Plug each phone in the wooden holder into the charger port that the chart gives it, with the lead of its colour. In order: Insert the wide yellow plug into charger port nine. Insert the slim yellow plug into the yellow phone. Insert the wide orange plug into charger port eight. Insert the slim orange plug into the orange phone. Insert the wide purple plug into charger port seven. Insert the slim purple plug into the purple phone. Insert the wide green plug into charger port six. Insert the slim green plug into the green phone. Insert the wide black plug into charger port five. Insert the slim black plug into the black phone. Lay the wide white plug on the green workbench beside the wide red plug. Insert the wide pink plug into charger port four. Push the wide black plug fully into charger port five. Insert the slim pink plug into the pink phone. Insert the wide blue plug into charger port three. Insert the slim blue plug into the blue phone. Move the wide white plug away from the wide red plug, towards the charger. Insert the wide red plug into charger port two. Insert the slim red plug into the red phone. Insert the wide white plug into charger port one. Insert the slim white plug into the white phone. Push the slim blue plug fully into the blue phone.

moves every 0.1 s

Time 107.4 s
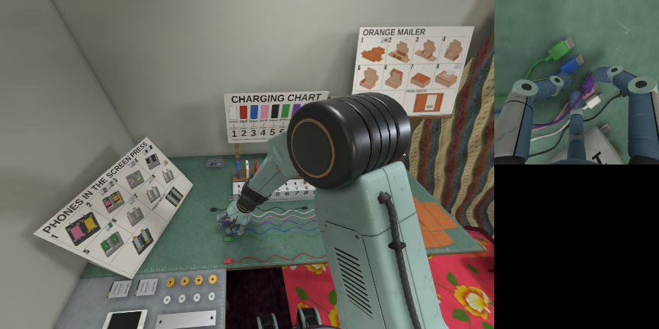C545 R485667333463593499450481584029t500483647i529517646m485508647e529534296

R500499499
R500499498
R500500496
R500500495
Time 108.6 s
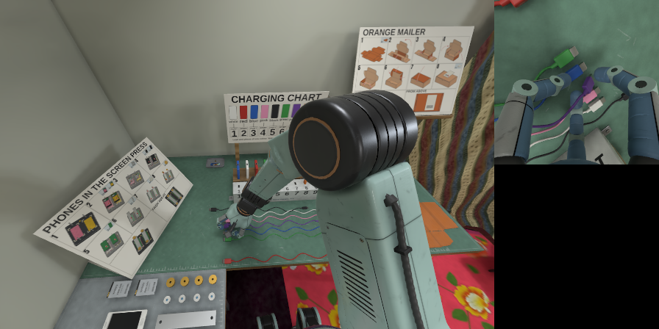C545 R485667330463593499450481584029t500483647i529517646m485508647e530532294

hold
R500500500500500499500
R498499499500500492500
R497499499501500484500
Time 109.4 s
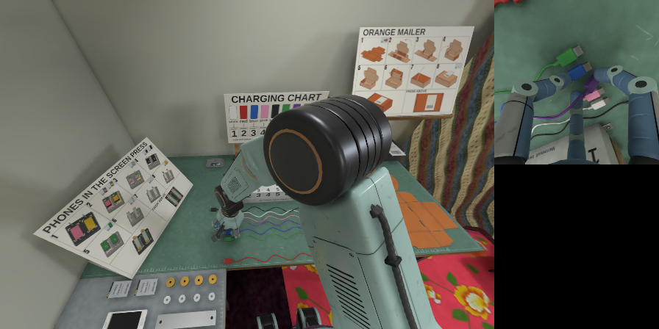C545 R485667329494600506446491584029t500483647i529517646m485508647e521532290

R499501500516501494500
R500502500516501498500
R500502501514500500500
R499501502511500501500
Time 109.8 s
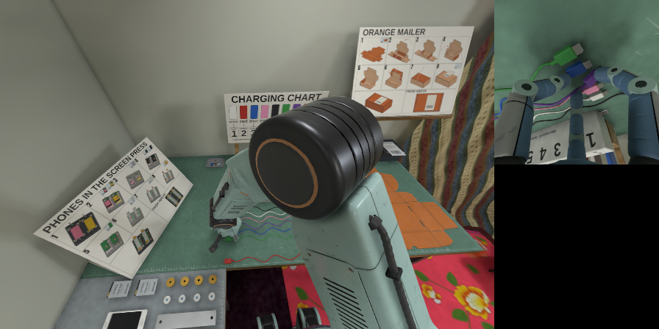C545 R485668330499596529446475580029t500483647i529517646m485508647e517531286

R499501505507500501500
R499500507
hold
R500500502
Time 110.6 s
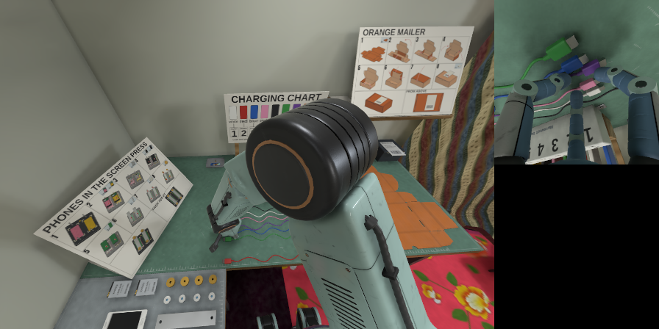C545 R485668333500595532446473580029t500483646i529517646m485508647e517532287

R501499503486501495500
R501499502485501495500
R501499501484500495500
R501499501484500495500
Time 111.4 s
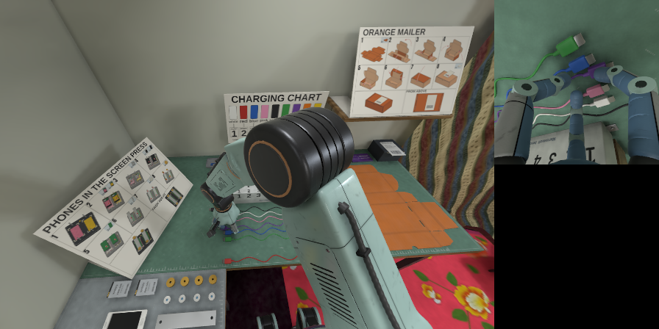C545 R486668333510599500446506584029t500483646i529516646m485508647e516538294

R502502501i501501501
R504501501
R506501502
R506502502
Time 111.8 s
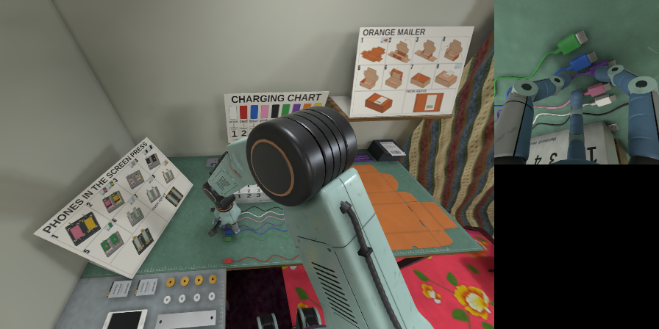C545 R487668334510600500446505584029t500483646i530517647m485508647e517537294

R506502502i500501501
R506502501
R506502501i500501501
R506502502
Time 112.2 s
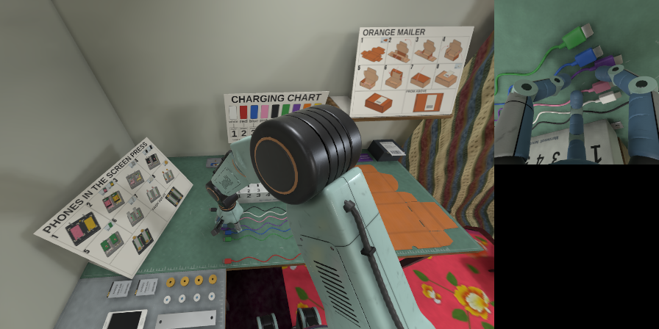C545 R489668334509600500446505584030t500483646i531517647m485508647e518537294

R505501502
R503499501
R500495501500501503500
R497491502500501509500
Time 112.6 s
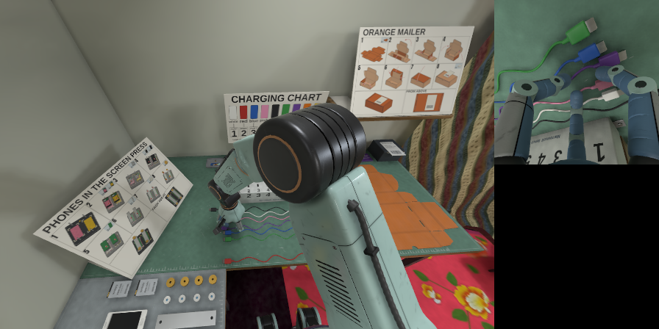C545 R490667335508600500447504585030t500483646i531518648m485508647e519536294

R496488503500502513500
R496488504499502514500
R497492504500501510500
R499497502500501504500
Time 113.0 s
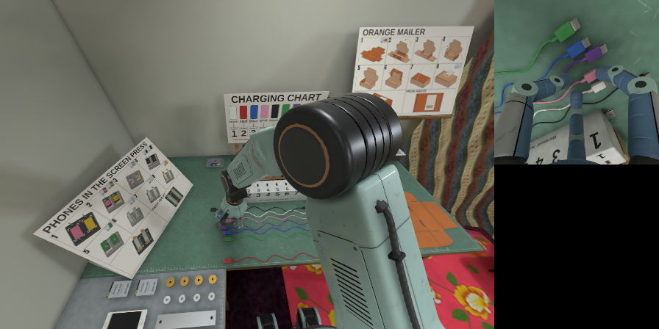C545 R488663336490600500449495586030t500483646i531518648m485508647e525532292

hold
hold
R493502497500499494500
R486503495500498487500
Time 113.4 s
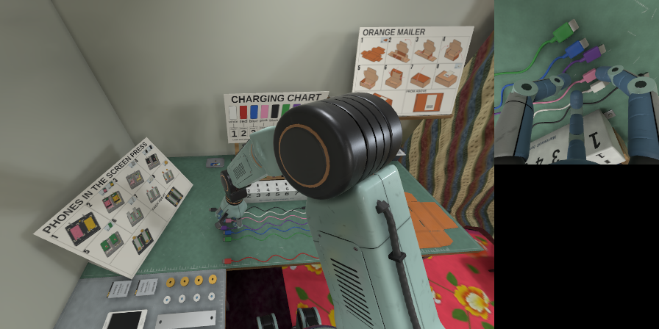C545 R487663336491600500449496586030t500483646i531518648m485508647e523533292

R482504495501498485500
R483504495501499485500
R484504495501499485500
R485505496501498486500
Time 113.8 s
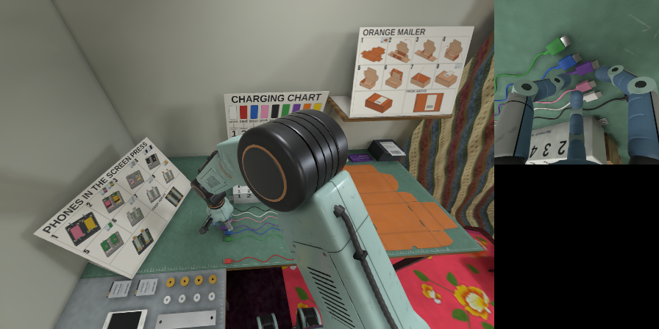C545 R480664334516599501447508585030t500483646i531518648m485508647e512539292

R490508497500499491500
R496509499500500497500
R500507500
R501504500
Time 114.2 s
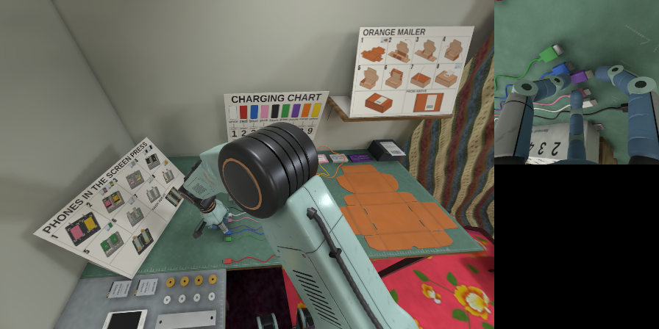C545 R478667333524597501447512584030t500483646i531518648m485508647e507543293

R503502500
R505500501
R507500502
R507500502
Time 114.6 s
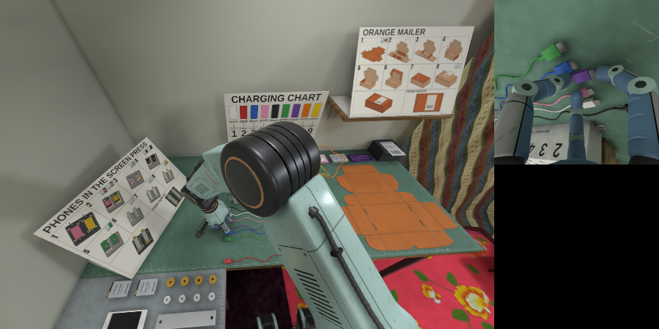C545 R480668333524597501447512584030t500483646i531518648m485508647e508543294

R506500501
R506500501
R507500502
R506500502
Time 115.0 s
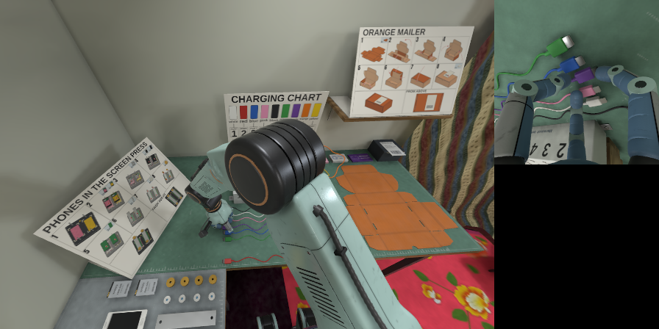C545 R482668334524597501447512584030t500483646i531518648m485508647e510542294

R502498501
R500495500500500501500
R504494501499501510500
R511494503499502520500
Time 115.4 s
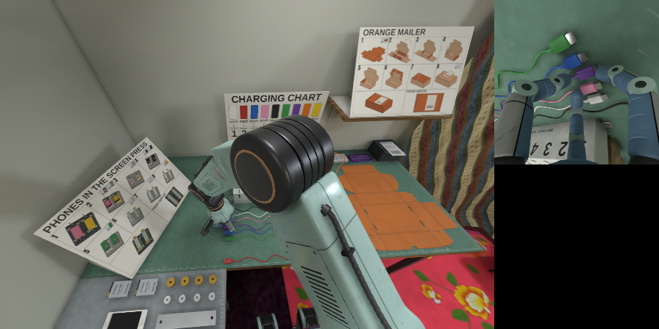C545 R484666334518598500447509584030t500483646i531518648m485508647e513539294

R515494504499502523500
R513494504499502521500
R507496503500501512500
hold
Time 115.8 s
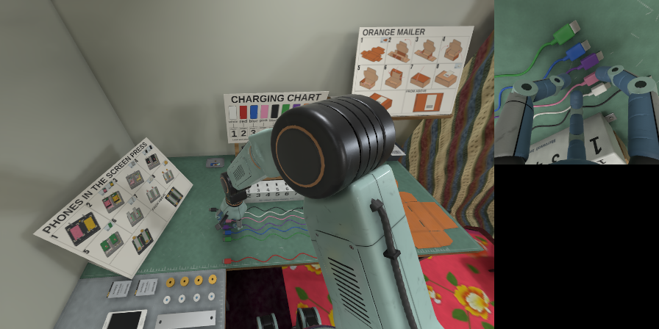C545 R487664336490599500448495586030t500483646i531518648m485508647e524533293

hold
hold
R492502497500500493500
R484504495500499485500
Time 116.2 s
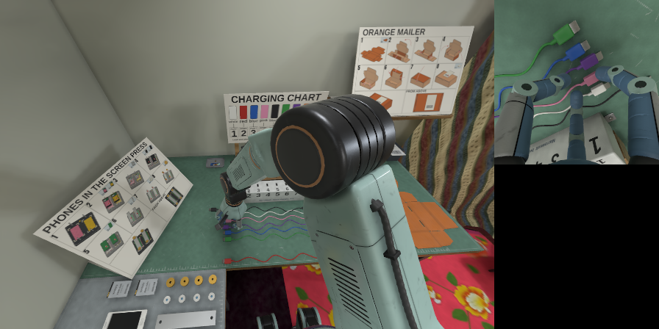C545 R486665335494600500448497585030t500483646i531518648m485508647e522534293

R481505495500498482500
R483505495501498483500
R489507497501499489500
R497509499
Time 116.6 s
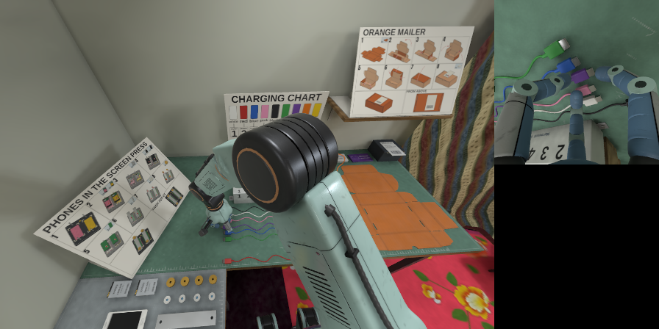C545 R481666334516599500447508584030t500483646i531518648m485508647e512540293

R500506500
R501503501
R503501501
R507500501
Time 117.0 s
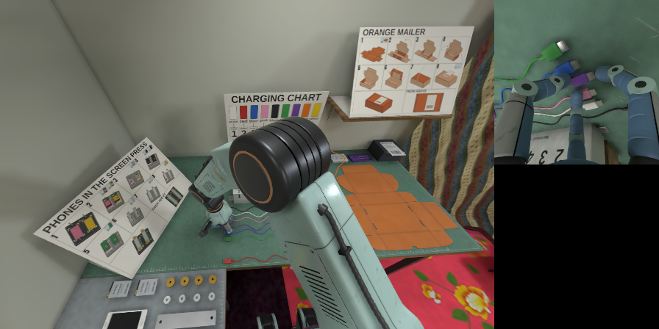C545 R481669334517599500447509584030t500483646i531518648m485508647e511541294

R509500502
R509500502
R509500502
R509500502
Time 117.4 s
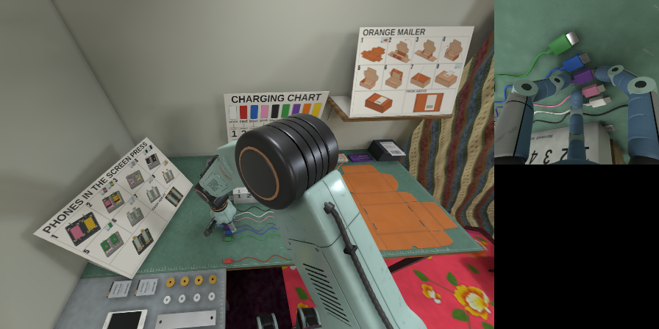C545 R484669334517599500447509584030t500483646i531518648m485508647e513540294

hold
hold
R499497500
R499494500500500501500
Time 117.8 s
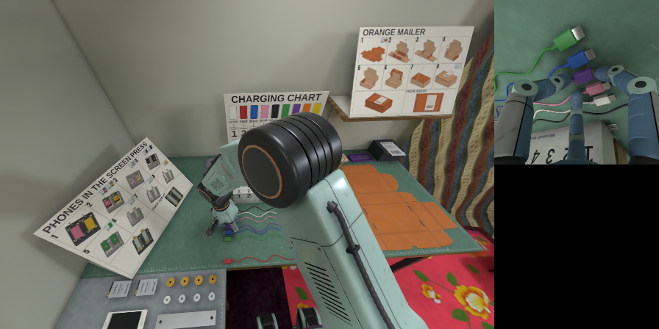C545 R486669335517599500447509584030t500483646i531518648m485508647e514540294

R502493501500501508500
R505493502499502516500
R507493503499502518500
R507494503500502516500
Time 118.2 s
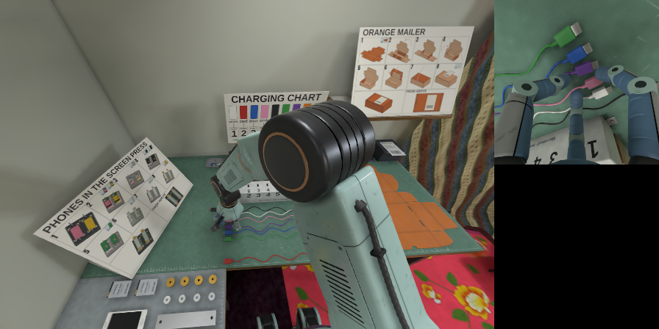C545 R487665335498600500448499585030t500483646i531518648m485508647e521535293

R504497502500501510500
hold
hold
hold
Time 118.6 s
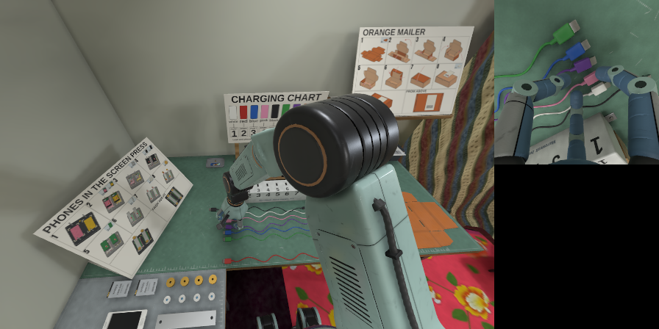C545 R488664336489599500449495586030t500483646i531518648m485508647e525533293

Rt500502500m501499500
Ri499499499
Rt500501500
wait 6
R502503496500504499500
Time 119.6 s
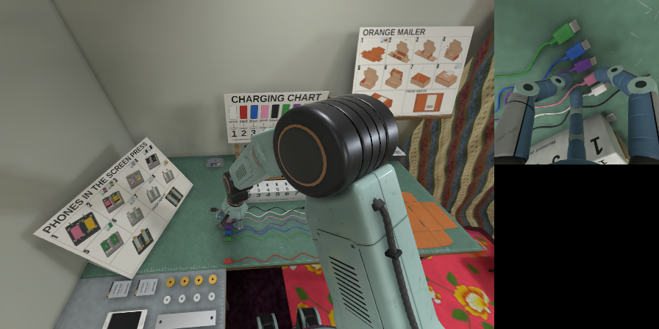C545 R488665336489599500450495586027t500484646i529517647m486508647e525533293

R503506493500506499500
R502509494500505500500
R501512496
R501511499
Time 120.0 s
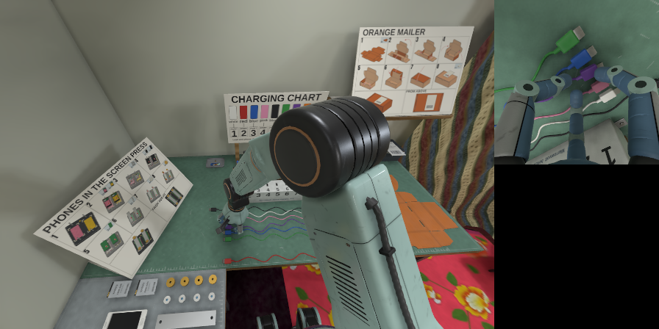C545 R488668334490599500455495589027t500484646i529517647m486508647e524534294

R500508500
R499504500
R498503500
R497503500
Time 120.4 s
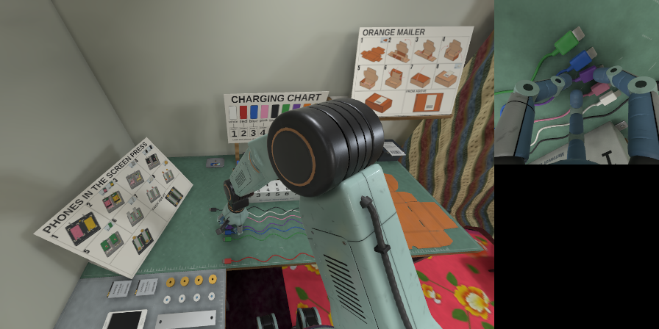C545 R488670334489599501455495589026t500484646i528516645m486508647e523535295

R497503500i501501501
R498503500500500499500
hold
hold
Ri502501501
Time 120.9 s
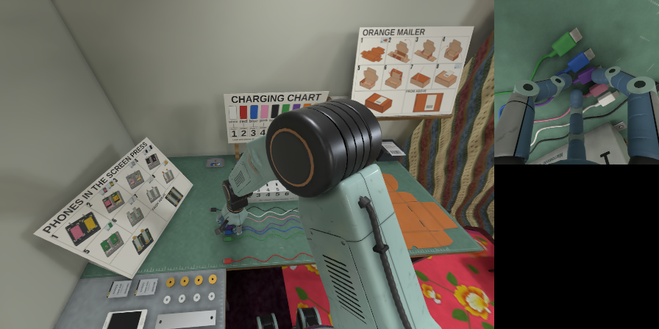C545 R487670334489599501455495589025t500484647i526515645m486508647e523535295

hold
Rt500505500m504498499
hold
Rt500505500
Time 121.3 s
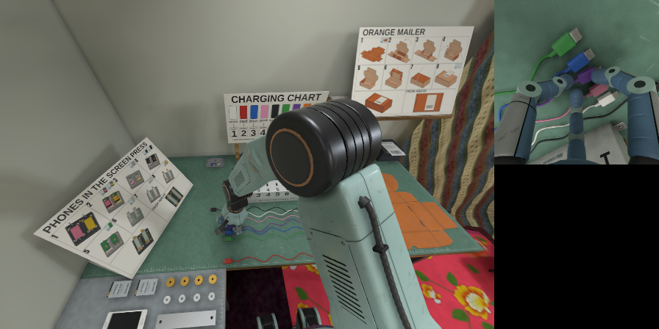C545 R487670334489599501455495589022t500486647i526514644m488507646e523535295

Rt500507498i502501501m504498499
Rt500507498m504498499
Rt500506498m504498499
Rt500507497m504497498
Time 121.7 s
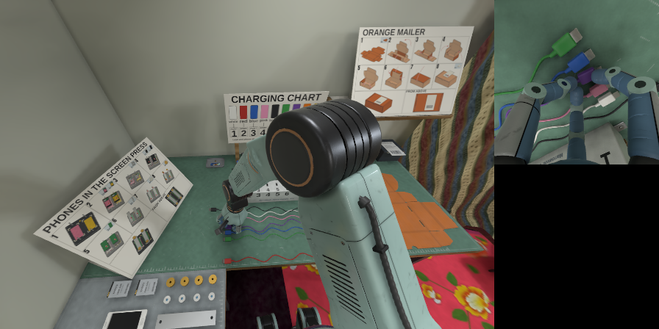C545 R487670334489599501455495589015t500492646i526515644m492505645e523535295

Rt500507497
Rt500504498m503498499
Rt500502499
hold
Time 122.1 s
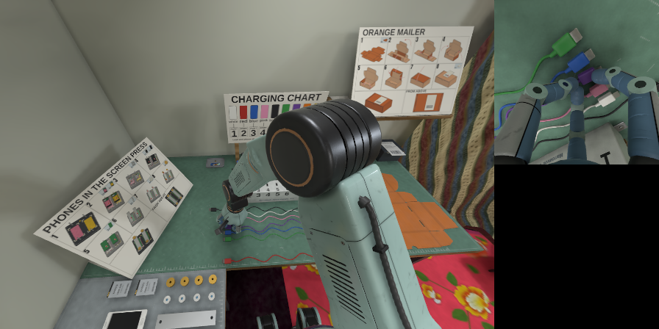C545 R487670334489599501455495589013t500494646i526515644m494505646e523535295

Ri501501501
hold
R499502500t500503501i499500502m502498501
R498502500
R497502500t500504500m503497500
R496503500t500506499i498499501m505496499
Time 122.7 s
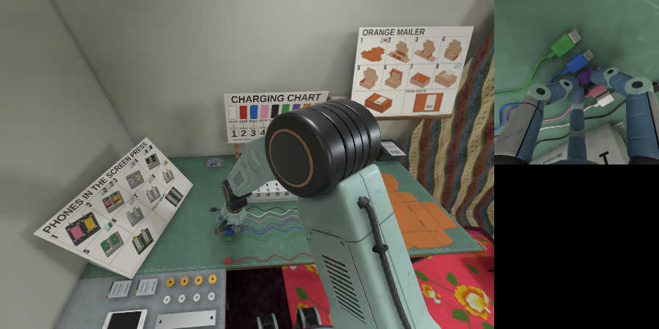C545 R487670334489599501455495589012t500494648i524514645m493505648e522535295

R496503500t500506499i498499501m506495499
R497503500i499499502
R497503501i499499501m503498498
R496503501i498498501
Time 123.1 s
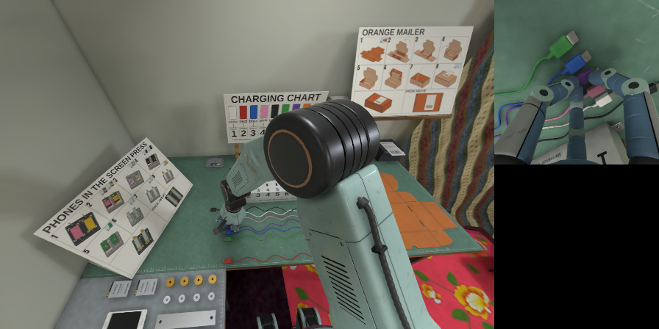C545 R486670334490599501455495589009t500495649i522513646m493504649e522536295

R497501500i497498501
R498499500
R499496500i496498500
R500492500i495497500
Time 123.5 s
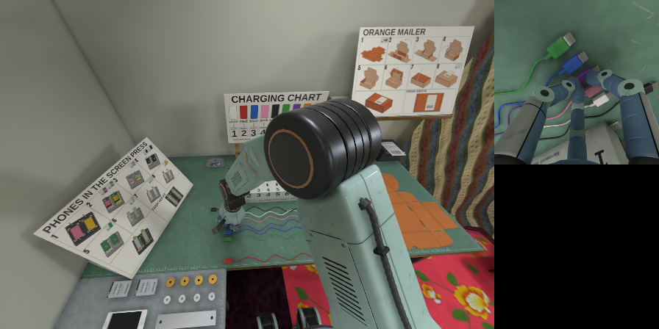C545 R485668334490599501455495589007t500496648i518511647m493506649e522535294

R500491500500500496500i495497500
R501494499499500490500t500501498i496497500
R501495500499500482500t500500498i495497500
R502495500499500476500i495497500
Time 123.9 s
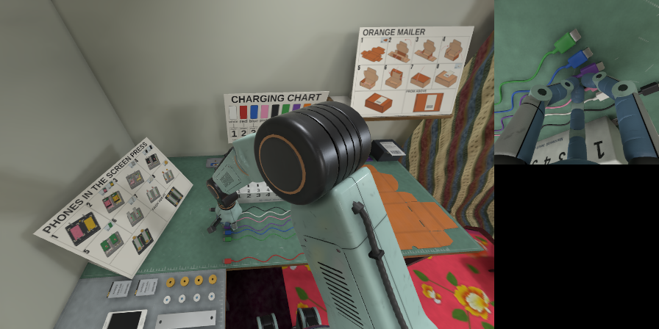C545 R486666333504600499455503589004t500495648i514508647m493506649e519535293

R503495500499500473500i495497500
R504495500499501471500i495497499m503497498
R505497500499501471500i495497499
R506500500499500471500i495497499
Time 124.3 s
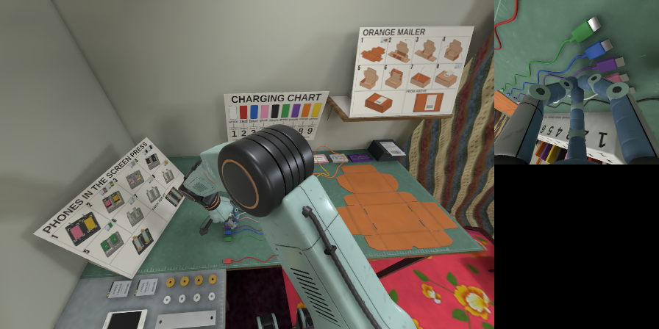C545 R490663333548587497462524589000t500494647i509505647m493505648e507545295

R506502500499500474500i495497500
R505502499499500478500i498499499m504497498
R504502499499500485500t500506498i495497497m508495496
Rt500506497
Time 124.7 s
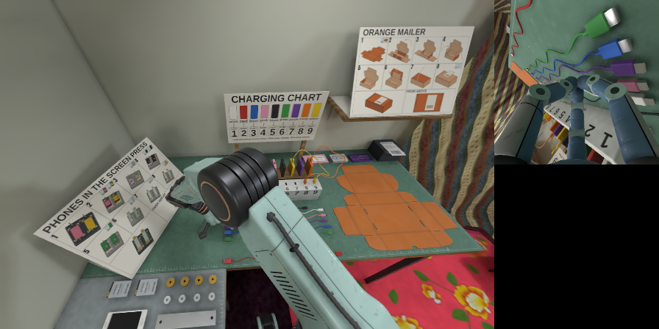C545 R492663333569572496469535589000t500494648i508504647m494504648e497557297

R501501499500500498500
Rm507495496
R500500500t500505497
R499500500500500501500
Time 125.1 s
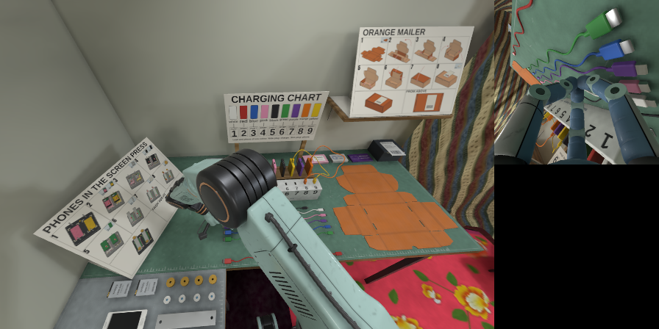C545 R492663333571571496470535589000t500494647i508504647m494505648e496558297

R499499501500499506500m506496496
R498498502500499513500t500504498
R498498502500500520500
R498497502500499525500
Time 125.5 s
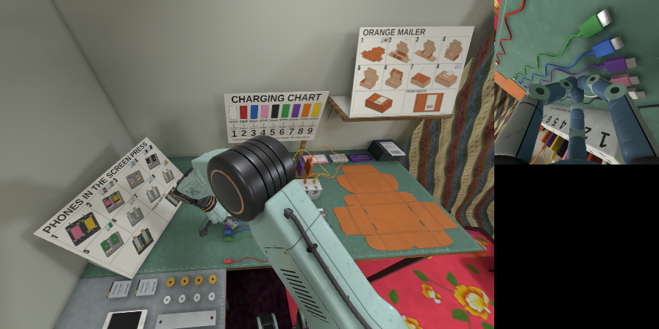C545 R491663334553585497462527588000t500494647i508504647m494505648e502550296

R498497502500499526500
R498498502501499527500t500504497
R498498502501499527500i495498497
R499498501500499526500m506497496
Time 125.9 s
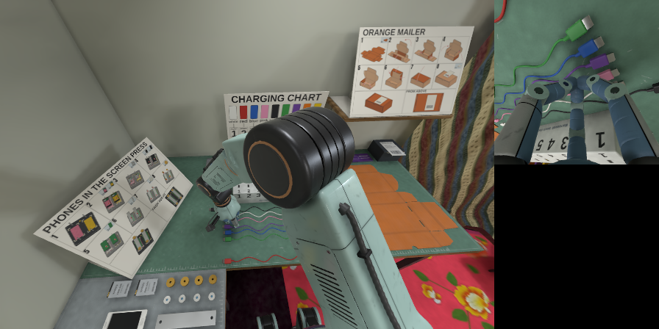C545 R489663335516599499453509588000t500493647i507504647m494504648e516537293

R499498501500499523500t500504498
R499499502501499519500
R498499502501499513500
R498499502500500508500
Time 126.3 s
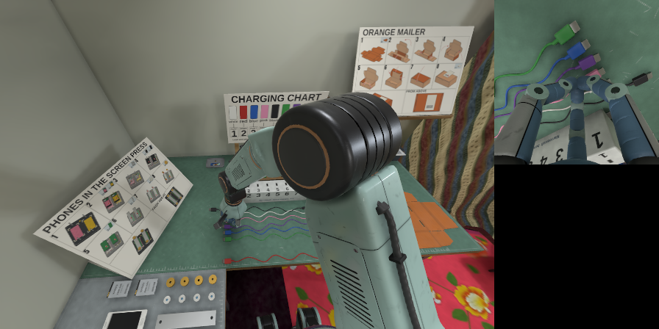C545 R487662335492600500452496587000t500494647i507504647m494505647e524532292

hold
R499500500500500501500
hold
Rm505497497
Rt500494499i503502500m495503500
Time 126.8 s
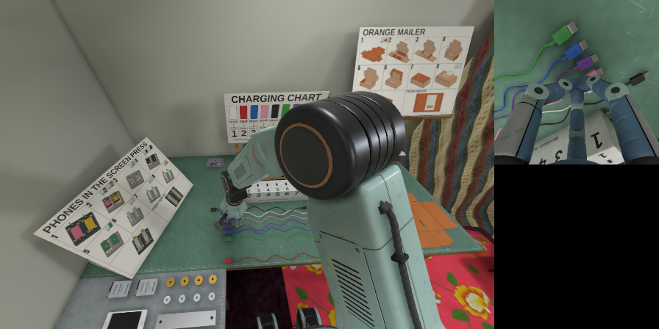C545 R487662335490599500452495587000t500494647i507504647m494505647e525532292

Rt500495499
Rt500495499i503502500
Rt500494501i503502500m496502500
Ri503502500m496502500
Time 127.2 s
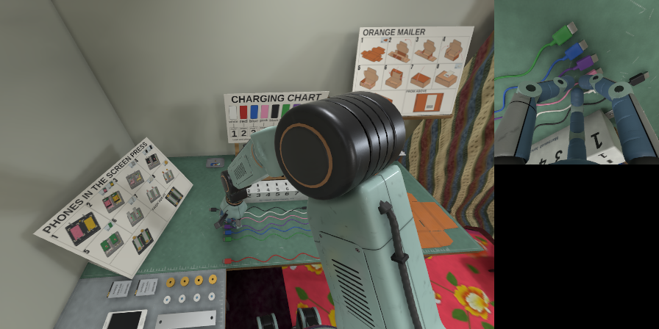C545 R487662335490600500452495587009t500487646i510506646m489507647e525532292

Ri503502500m497501500
Ri503502500
Ri503502500m500499500
Ri503502500
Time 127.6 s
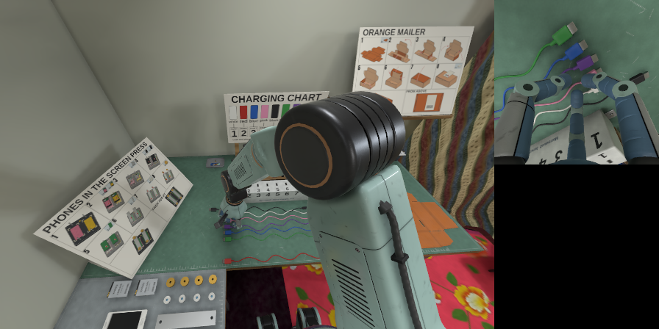C545 R487662335490600500452495587016t500484647i514508646m487508647e525532292

Ri503502500
Ri503502500
Ri503502500
Ri503502500
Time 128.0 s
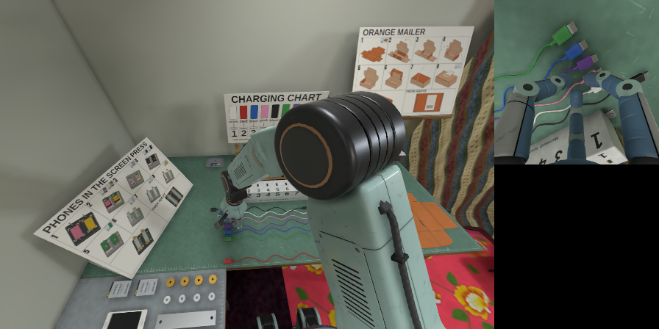C545 R487662335490600500452495587018t500484647i517510646m487508647e525532292

Ri503501499
Ri504502500
Ri504502500
Rt500501500i505503501
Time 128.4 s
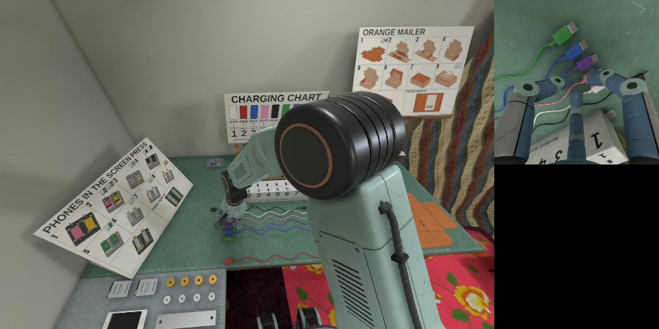C545 R487662335490600500452495587021t500484647i521512646m487508647e525532292

Ri505503501
Ri505503500
Ri505503500
Ri504502500
